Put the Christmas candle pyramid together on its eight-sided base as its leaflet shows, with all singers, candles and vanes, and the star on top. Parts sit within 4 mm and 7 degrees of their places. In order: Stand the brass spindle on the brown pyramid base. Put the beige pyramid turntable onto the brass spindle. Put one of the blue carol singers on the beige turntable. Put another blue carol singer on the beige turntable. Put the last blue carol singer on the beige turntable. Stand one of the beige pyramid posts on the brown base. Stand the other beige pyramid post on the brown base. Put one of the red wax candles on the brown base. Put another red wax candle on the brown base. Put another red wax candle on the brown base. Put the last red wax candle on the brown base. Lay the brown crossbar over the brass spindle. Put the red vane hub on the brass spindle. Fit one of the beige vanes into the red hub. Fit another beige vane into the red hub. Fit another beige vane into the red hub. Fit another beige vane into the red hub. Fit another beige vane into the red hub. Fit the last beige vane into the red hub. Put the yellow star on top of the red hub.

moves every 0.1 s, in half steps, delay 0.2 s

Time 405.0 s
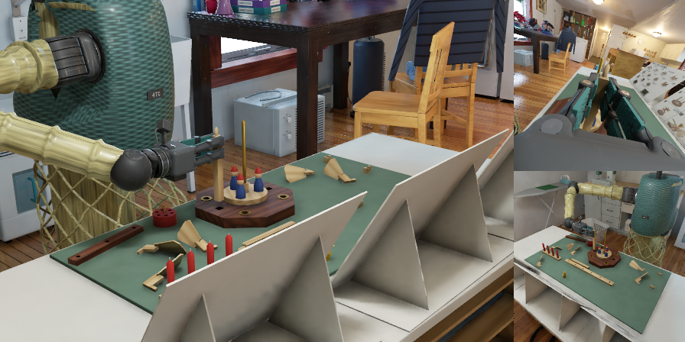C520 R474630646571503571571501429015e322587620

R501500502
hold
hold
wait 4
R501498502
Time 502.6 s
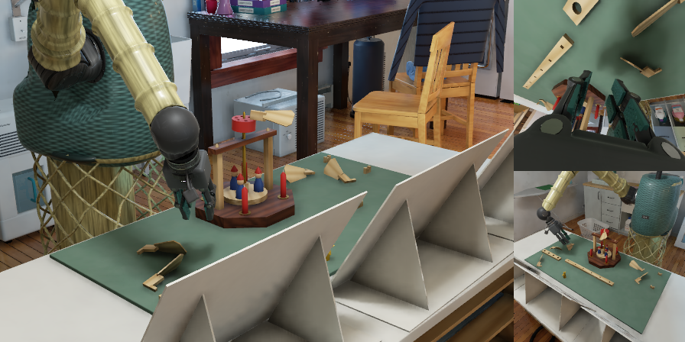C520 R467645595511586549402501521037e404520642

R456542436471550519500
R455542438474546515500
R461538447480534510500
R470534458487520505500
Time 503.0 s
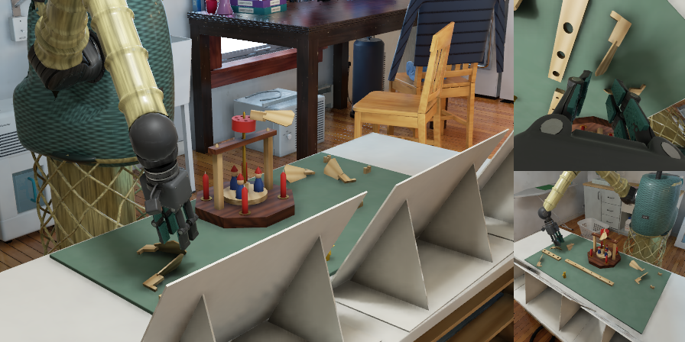C520 R458654581511596526417495555037e410517647

R480528472492510501500
R487520484
R492508492498500501500
R497502499
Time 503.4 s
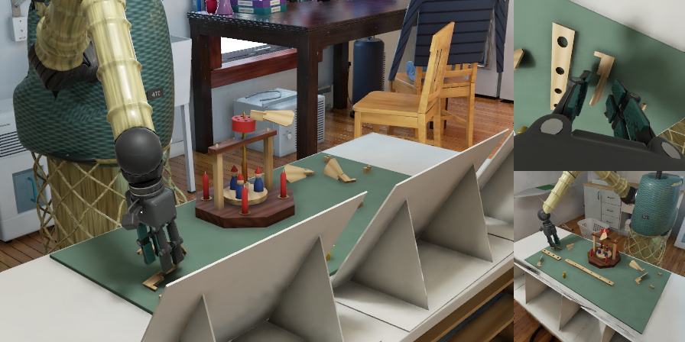C520 R452660573511598517425497566037e413520646

hold
hold
hold
R501504502
R501508502
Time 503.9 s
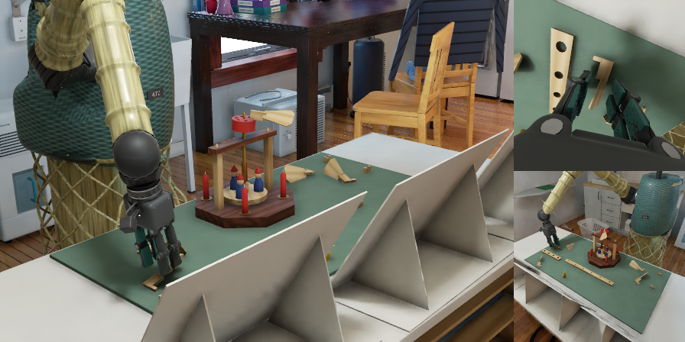C520 R451661572511598517425497566037e413521645

R499516503
R499522503
R499522503
R500518500
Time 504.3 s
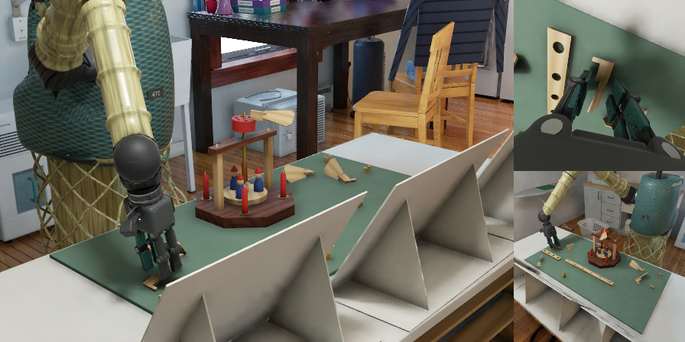C520 R451664573510598517425497566037e413522645

R500512500
R501508502
hold
hold
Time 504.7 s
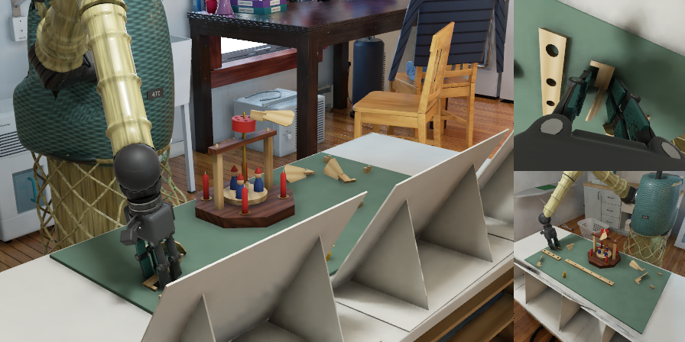C520 R451668572510598517425497566037e414525643

R500498500499500503476
hold
R501498502500500500500
hold
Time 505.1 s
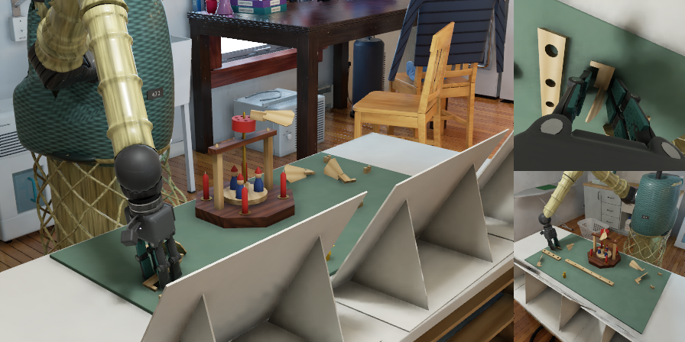C520 R451668572509598516425496566034e414525643

hold
hold
hold
R505480511501506497490e484484504
R511460521504516494500e474468511
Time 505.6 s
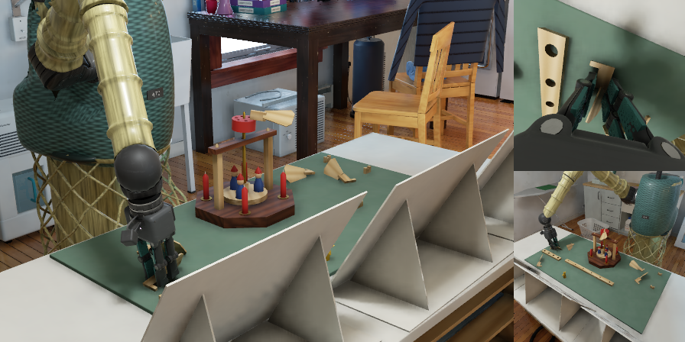C520 R451668573510598516425497566021e414525643

R523444545511532485500e462452518
R535438563517544478500e451446522
R539438568523550477500e441448520
R538440566527552476500
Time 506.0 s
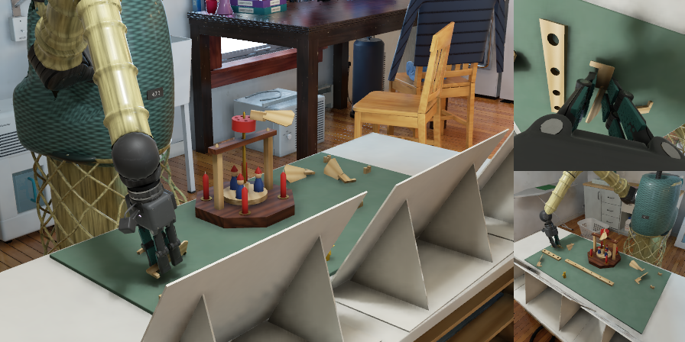C520 R453661577518597518434498575021e409518646

R534446562531552476500
R532450561534552477500
R533452560536548477500
R533452560538546478500
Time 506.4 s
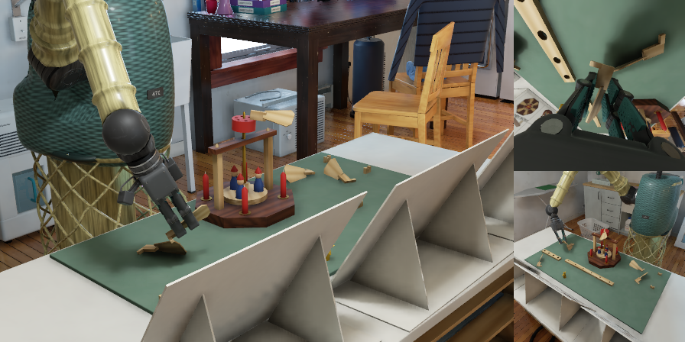C520 R461648591541588524466491594021e396508649

R532452556543544478500
R532452556545542479500
R530454557547540478500
R531454559549538478500
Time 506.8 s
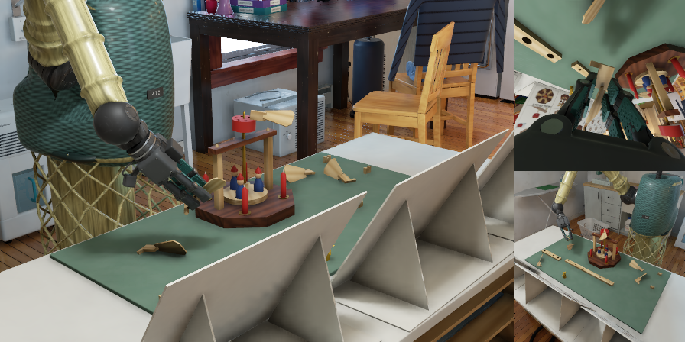C520 R468638604563572528496467594021e382504650

R531454559550534479500
R533454558553530480500
R533454560554526480500
R534454562556524479500
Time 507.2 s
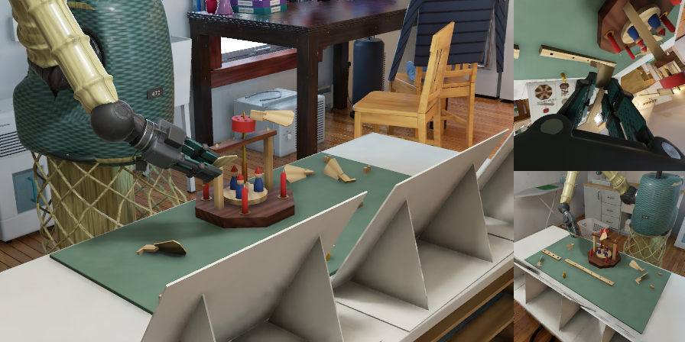C520 R475628616581551529514436575021e367506647

R534452566558522478500
R537450569559518480500
R538452571555514482500e466546471
R538456571551510481500e480544472
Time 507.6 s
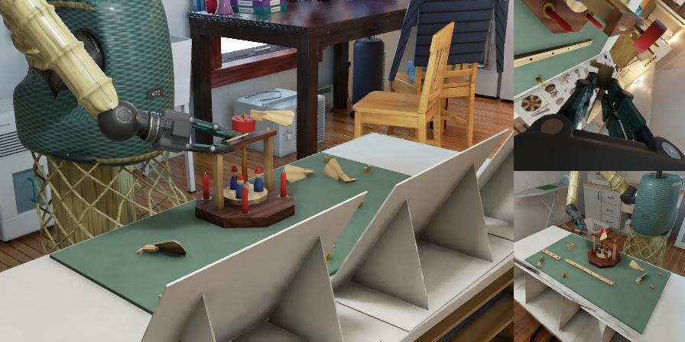C520 R482618629592527529514409540021e354513642

R533466564537506485500e492536475
R526476552524502490500e504522483
R518492538513500495500
R513502525
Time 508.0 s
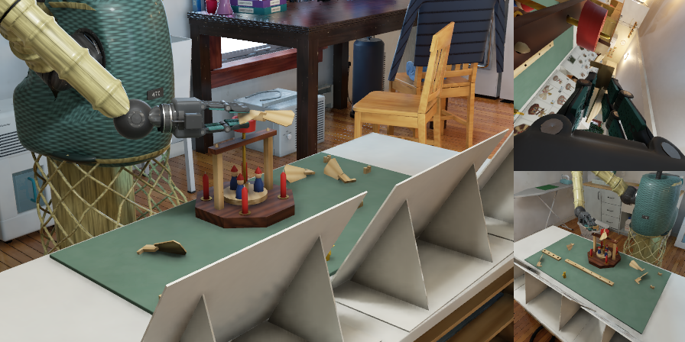C520 R490609643596505527504400505021e349521637

R507504512500500500500
hold
hold
hold
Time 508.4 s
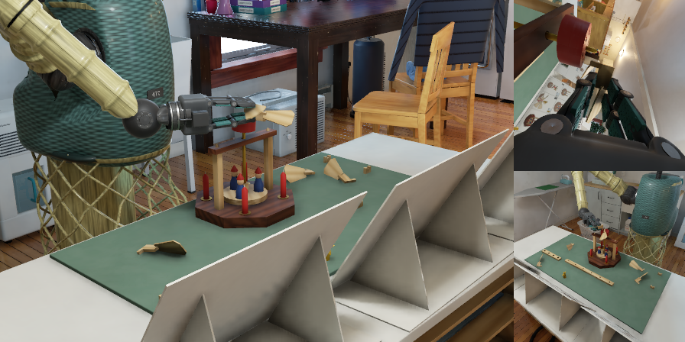C520 R493608649596501526501400500021e351523635

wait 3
R500502500
R500504500500502500500
R500506500
R500508500502502499500
R499510498
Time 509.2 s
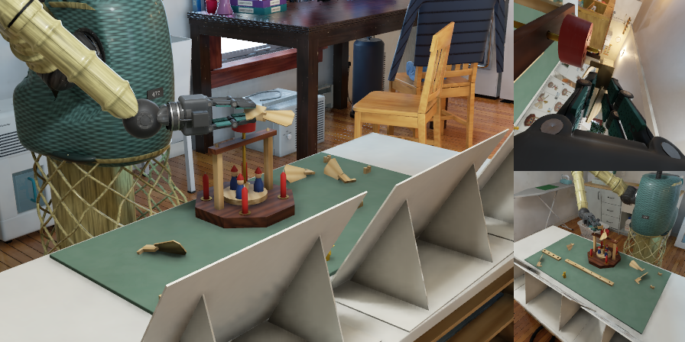C520 R493609649597501526502400500021e352523635

R500508500
R500506500
R501506502
R501510502
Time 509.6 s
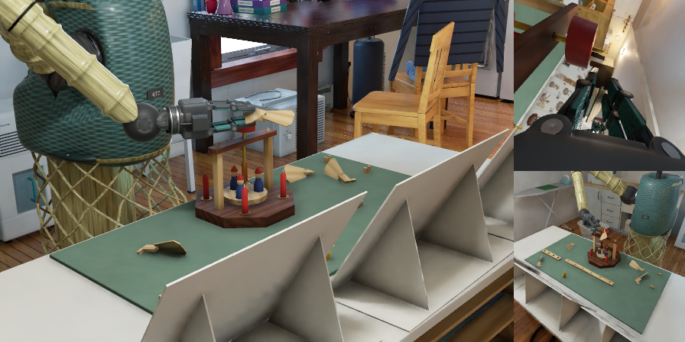C520 R493611648597501525501400499021e352525634

R501510502
R500510500
R500508500
R501508502
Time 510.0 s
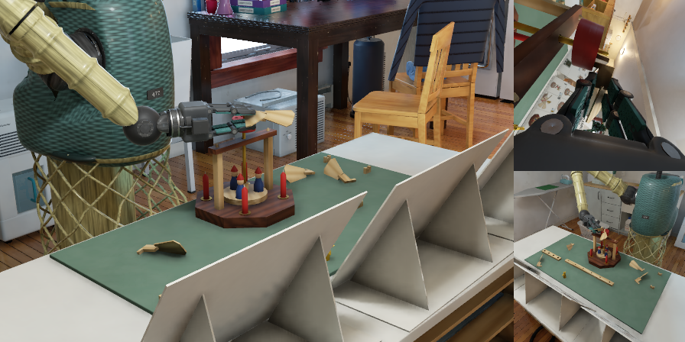C520 R493613649597501525501400499021e353526633

R501508502
R501506502
hold
hold
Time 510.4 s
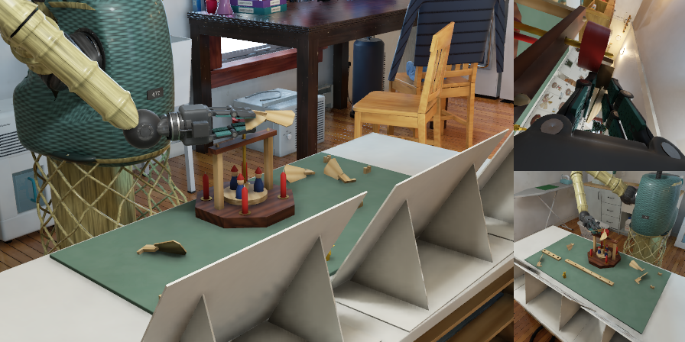C520 R493615649597501525501400499021e353527632

hold
R503500501498494501500
R505498502500488500500
R512498502500482500500
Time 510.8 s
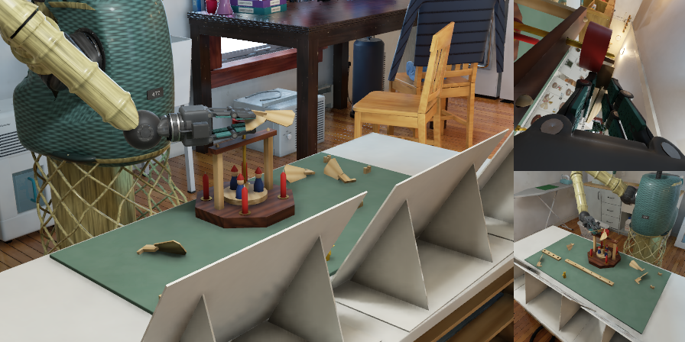C520 R493615649597501526501400499021e354527632

R514498503500476500500
R517498504500470500500
R518500508500466500500e566490503
R518500508500464500500e573492504
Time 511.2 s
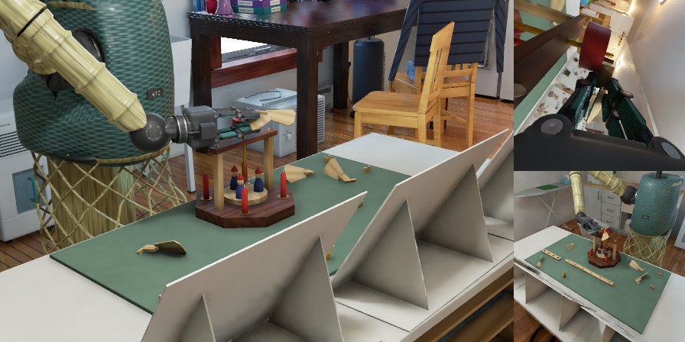C520 R495615649592501540501400499021e358526632

R519500509500464500500e571496503
R517498510500466500500e568502502
R515498511500466500500e566506503
R515500511500466500500e566510503
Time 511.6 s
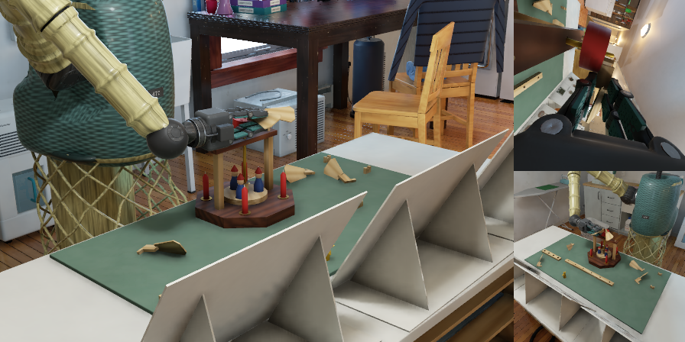C520 R499615651578501563502400500021e373524633

R514500512500466500500e568514502
R514500514502466499500
R514500514502466499500
R512500512500468500500
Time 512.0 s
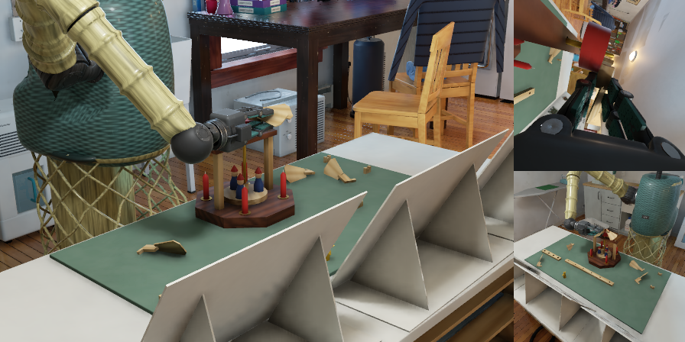C520 R502614653560501580502400500021e387526634

R510498513500470500500
R508498514500474500500
R507500512500478500500
R506498508500482500500
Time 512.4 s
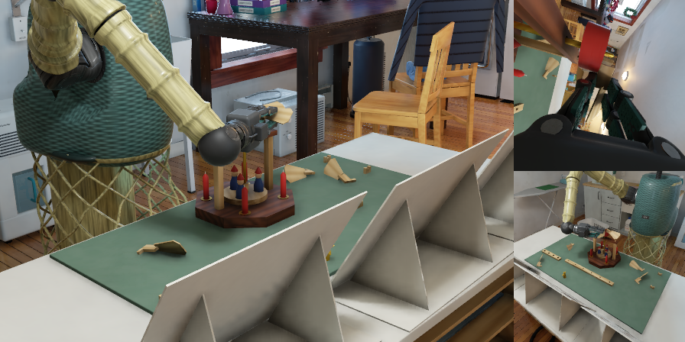C520 R504614656539501592502400500021e399529635

R503500507502486499500
R503500507502490499500
R502498504499494498500
R501498502
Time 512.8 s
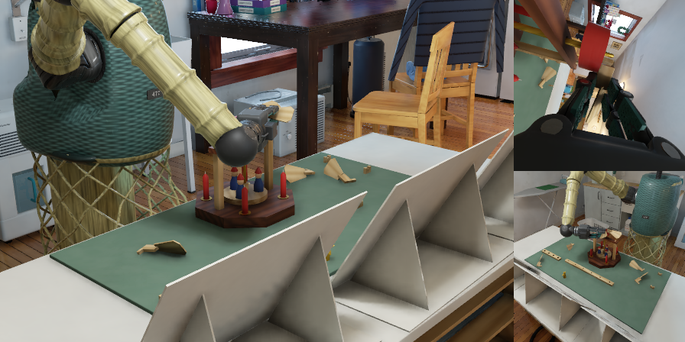C520 R505615657528500596502400500021e407531636

hold
hold
hold
hold
R499500503500500500516
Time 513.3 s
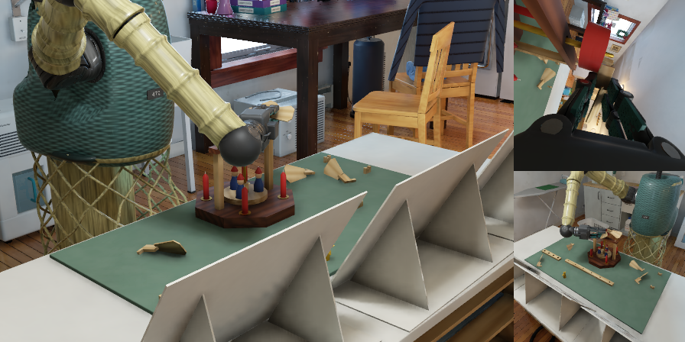C520 R505614657526500597501400500021e408532636

hold
hold
hold
hold
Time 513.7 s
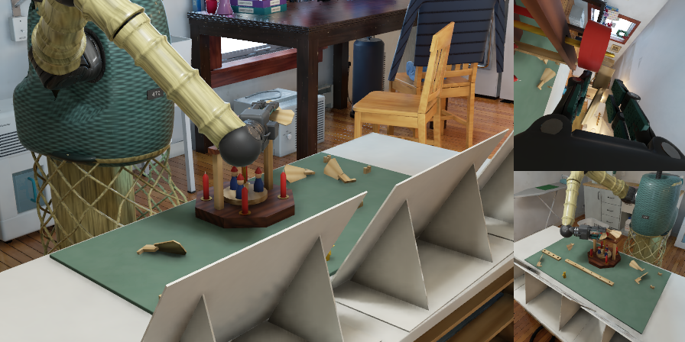C520 R505614658526500597501400500037e408532636

hold
R496498484499500498500
R489496468496500495500
R478500457484500483500
R466506455472502468500
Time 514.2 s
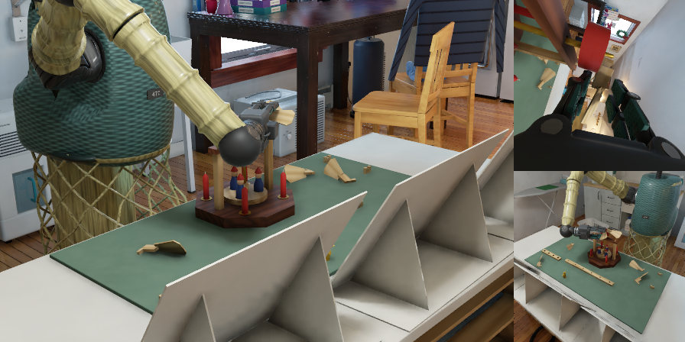C520 R505614656526500597500400500037e408532635

R461512458464500459500
R458514461460498456500
R459518465458494457500
R460518467456492457500
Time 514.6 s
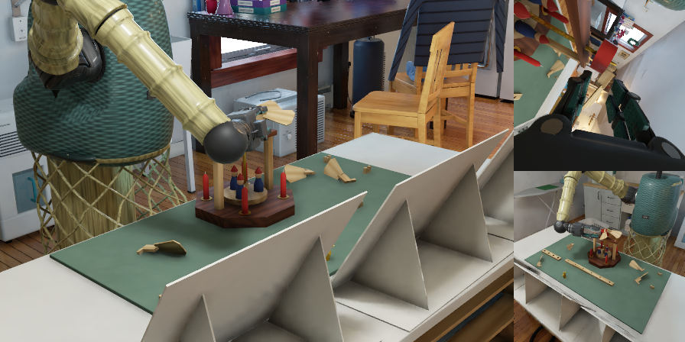C520 R498616647528513595480404519037e399531633

R463518468456490457500
R464518470457486459500
R466520471457484459500
R466520471456482462500
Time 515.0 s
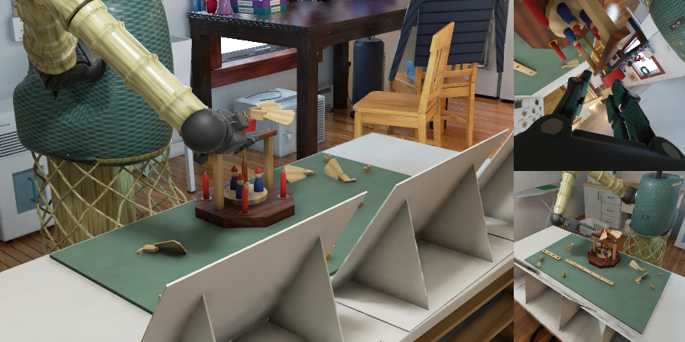C520 R490620639531532590450426544037e387528632

R467520473457480464500
R468520474457476464500
R468520474455474464500e448496500
R468520474457472468500
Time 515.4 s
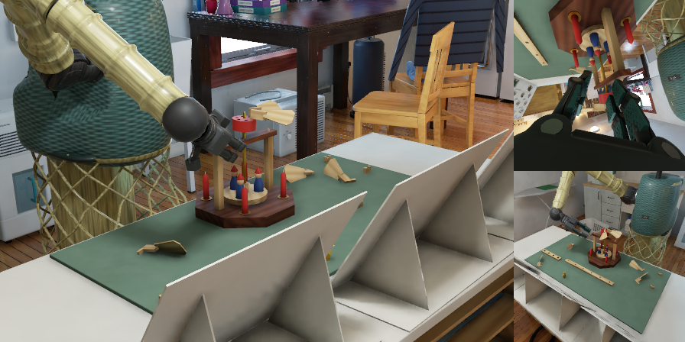C520 R482624633532550580426460554037e376526632

R468518474457470470500
R468520474455470471500
R469520476456468473500
R468520474456464477500
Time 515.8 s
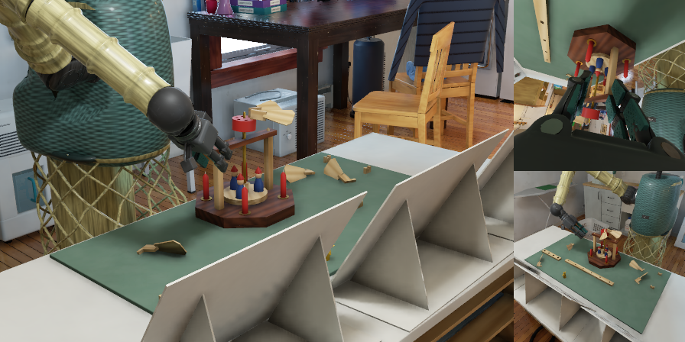C520 R475629627531567568410498544037e365525632

R470522474457462479500e466496506
R470524475457462481500
R468524474458460483500
R468524474457458485500
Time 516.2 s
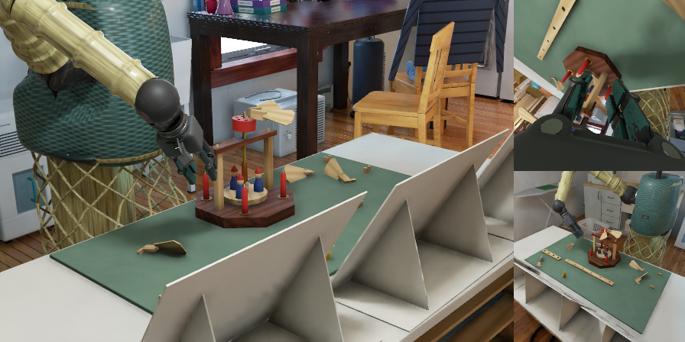C520 R468634621530580552405526515037e357524633

R468526474458458487500
R467526477459456489500
R466528475458456492500e482492508
R465532473459456495500
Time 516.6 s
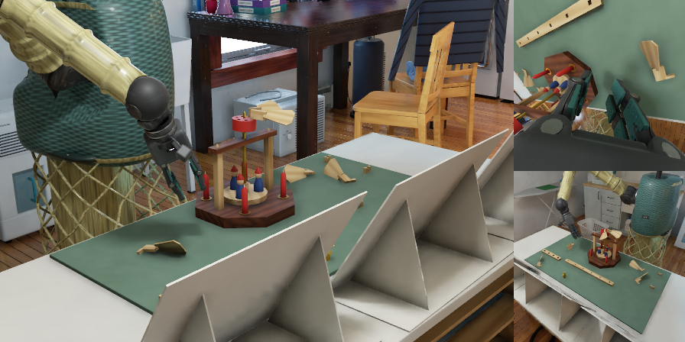C520 R461640616527590534410536476037e351523635

R467534473461454499500
R465538473461454501500
R469540476464456502500
R469540478467460505500
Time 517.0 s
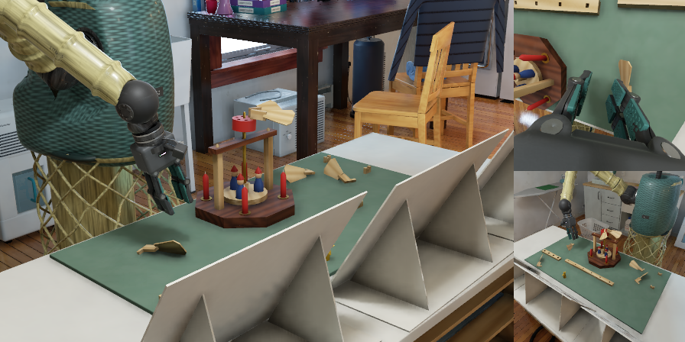C520 R453646609523596514427527438037e348521636

R475542482474470506500e524490505
R482540488483480505500e523498499
R489536494490488502500
R494526496
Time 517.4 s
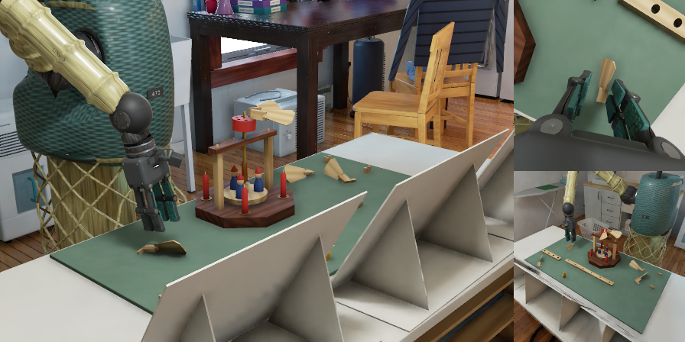C520 R447655605519598498448508415037e351519638

R497514499
hold
hold
hold
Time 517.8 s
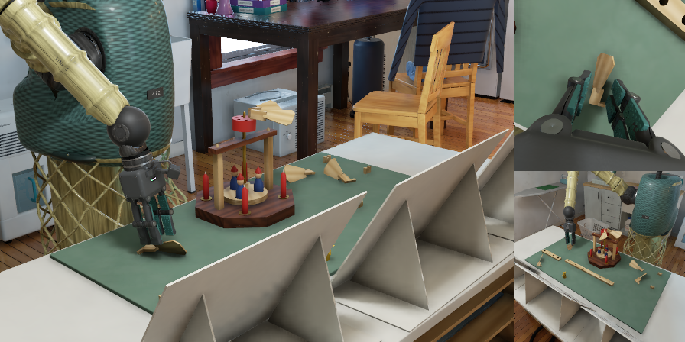C520 R445661603519598495453504412037e354520637

hold
R501508502
R500516500
R500522500
R502524499
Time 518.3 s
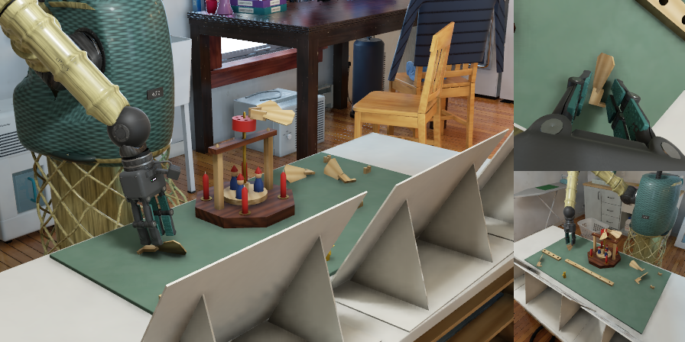C520 R445662604519598495453504412037e354520637

R503520501
R501514502
hold
hold
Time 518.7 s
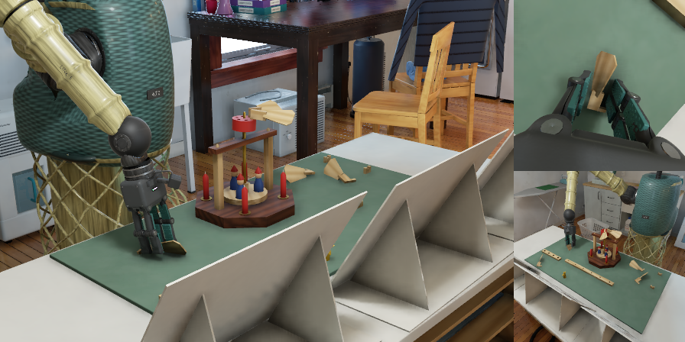C520 R446667603519598495453504412037e358521635

R501500502500502500476
hold
R501500502500500500500
R500498500
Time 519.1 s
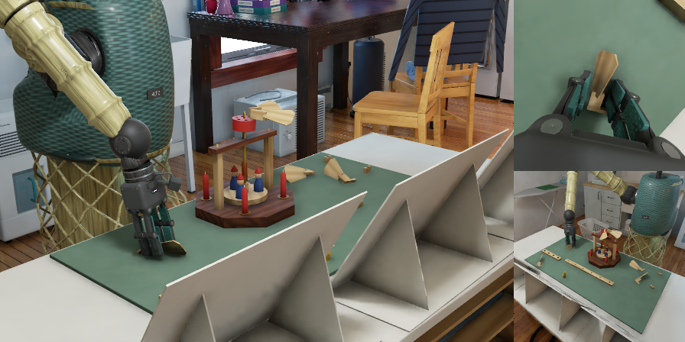C520 R445668603519598495452504412031e358521635

hold
hold
hold
R510480502502502495500
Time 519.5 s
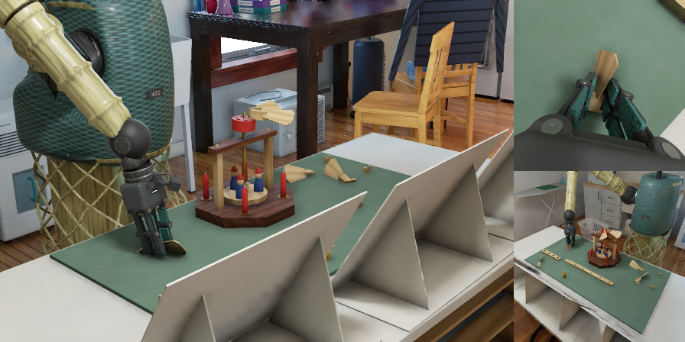C520 R445668603519598495452504412021e358522635

R522460506504506490500e460502503
R543440515510514476500e439512499
R565430525516520465500e423528493
R576424531523524456500e410546487
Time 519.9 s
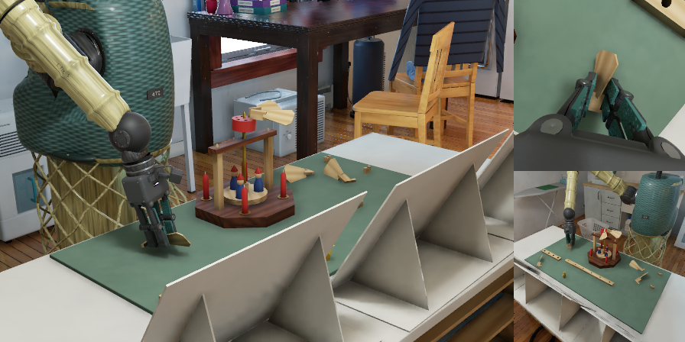C520 R448664604522597496451507413021e354522635

R573426535527524450500
R571426540531524448500
R563428543533522449500
R562428546538520450500
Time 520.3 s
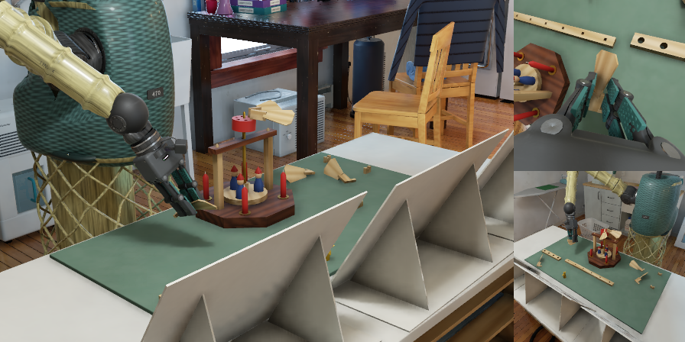C520 R462648610550587503443536426021e338529633

R557432548538516452500
R551434550539514454500
R547436552540512455500
R536446546534508462500e467606483
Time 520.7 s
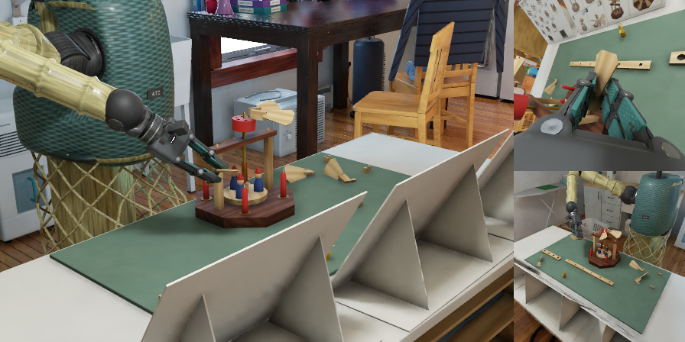C520 R477632620580559514454574452021e323548629

R526458537525506470500e480580489
R523464534522504476500e489574489
R518470534519502479500e490566491
R514474529517500482500e495556493
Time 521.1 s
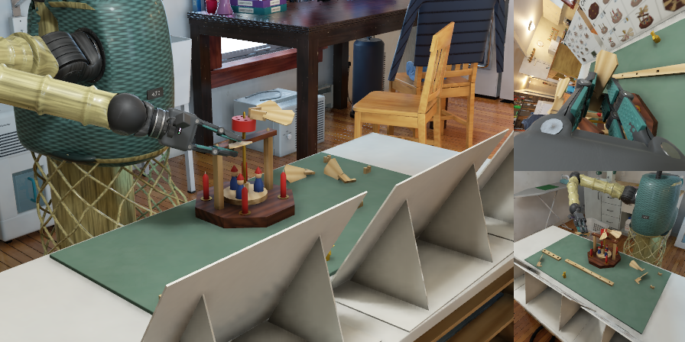C520 R484621629592534519472592473021e316568625

R514476529515500485500e495552493
R514478529514500486500e500550494
R513480527512500486500
R513480525512500488500
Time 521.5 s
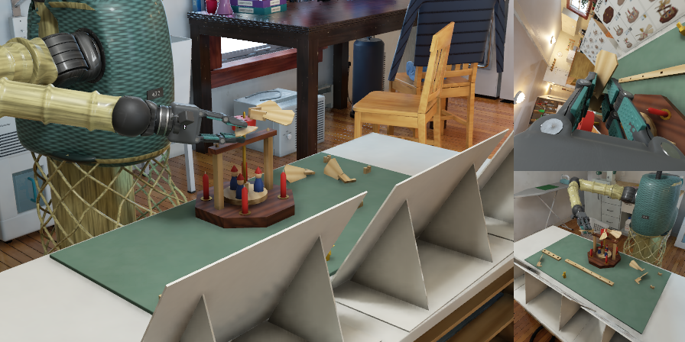C520 R488616635596520521483597485021e315579624

R510480524512500488500
R508482525511500489500
R508482525509500490500e503540497
R509484527509500490500e507536495
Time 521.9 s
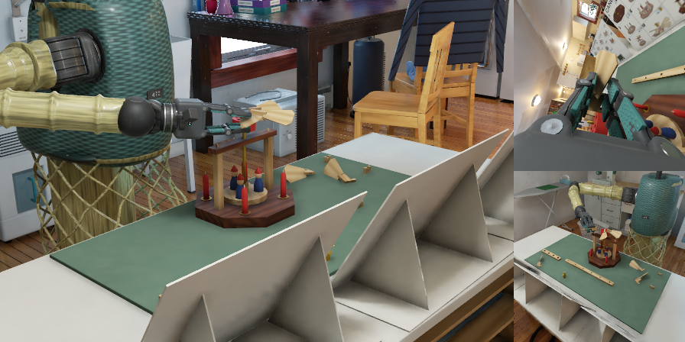C520 R490611640597511522491599493021e316588622

R510484530508498492500
R509488531506498493500
R506498526503500497500
R504504520
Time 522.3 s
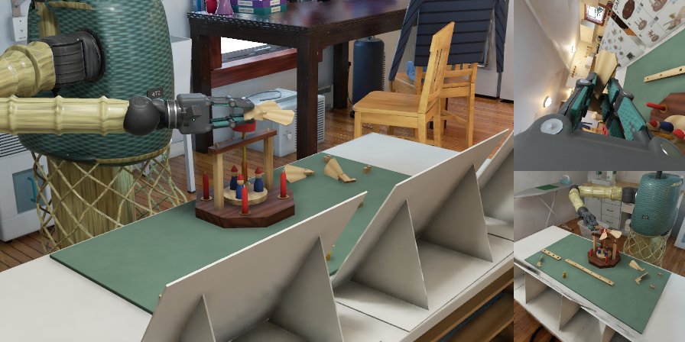C520 R492608646597504523496600499021e317595621

hold
hold
R501500502
hold
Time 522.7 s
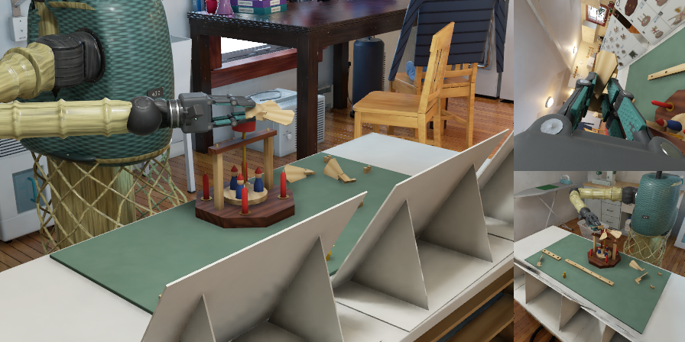C520 R493609649597503523497600500021e318600621

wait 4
R500502500
R497506499
R497510499
R498510501
R500506500
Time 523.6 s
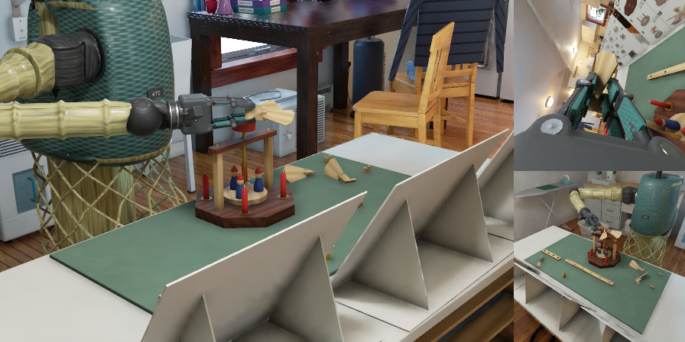C520 R493610648597503523497600500021e318601621

R500504500
R501508502
R501510502
R500510500
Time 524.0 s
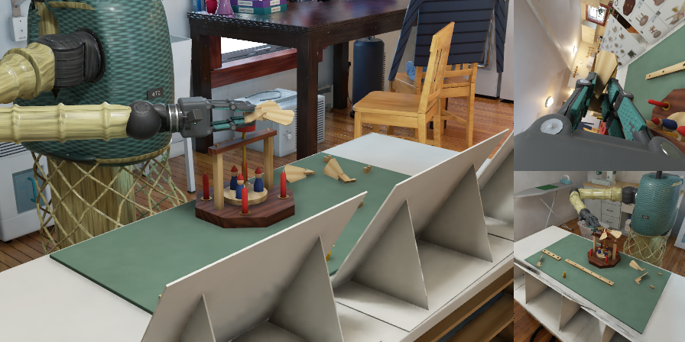C520 R492611648597503523497600500021e318602621

R500508500
R501508502
R501508502
R501508502
